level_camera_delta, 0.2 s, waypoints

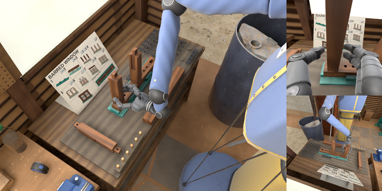R -122 1065 720, -83 21 52, 53 0 85, 59, tips 0 -41 176, 15 40 178, -15 40 178. Base. Camera 1239, 0 83 56, 100 0 0

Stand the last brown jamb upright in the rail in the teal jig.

R528495478500500500501t500499500i500501500 B500500500
